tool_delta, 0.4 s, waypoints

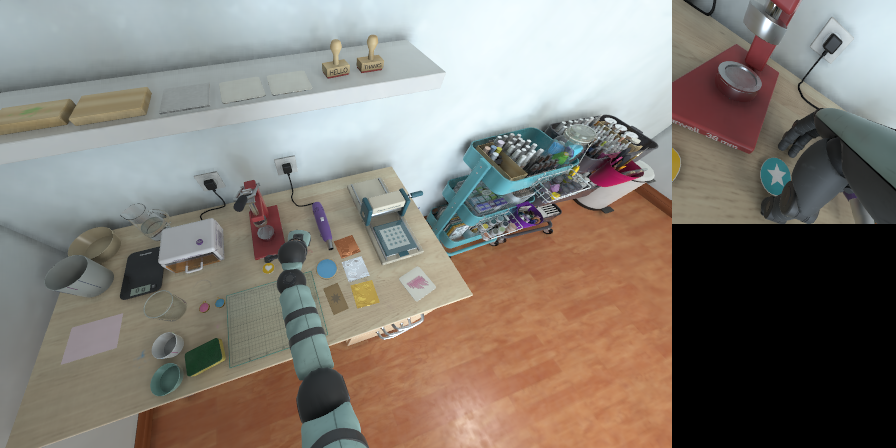R -145 764 375, 0 100 2, -9 -2 100, 59, tips 14 9 124, 24 83 126, 5 84 125, -11 40 66, -27 38 60. Base. Head -17 57. Camera 1508, 0 84 54, 100 0 0

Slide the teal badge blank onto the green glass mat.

R500497499500500500493t501505500i499495500m500494500r500500501l500500501
